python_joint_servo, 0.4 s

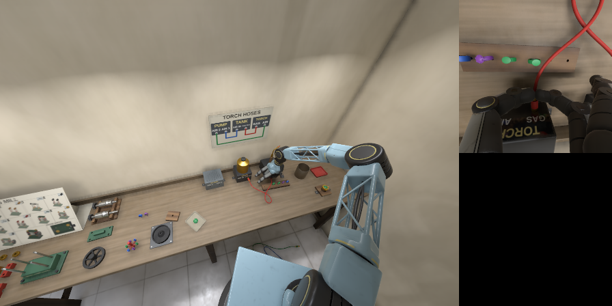R joints 24 77 48 85 -63 47 -73, 796 104 842, -1 11 -99, -45 89 10, 0, tips 0 -13 159, 30 108 169, 0 8 162, -30 108 169. Torso joints 675. Base. Head 15 45. Camera 18 224 1829, 68 19 -71, 27 -96 0
arm.servo_j([0.423, 1.350, 0.837, 1.481, -1.099, 0.813, -1.270])
arm.gripper.move(0.000)
arm.move_thumb(0.000, -0.013, 0.159)
arm.move_index(0.030, 0.108, 0.169)
arm.move_middle(0.000, 0.008, 0.162)
arm.move_ring(-0.030, 0.108, 0.169)
torso.move(0.675)
base.move(0.000, 0.000, 0.000)
head.move(0.269, 0.785)

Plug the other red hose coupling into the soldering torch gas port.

arm.servo_j([0.427, 1.346, 0.837, 1.486, -1.098, 0.811, -1.271])
arm.move_thumb(0.000, 0.002, 0.149)
arm.move_index(0.030, 0.106, 0.171)
arm.move_middle(0.000, -0.015, 0.145)
arm.move_ring(-0.030, 0.104, 0.172)
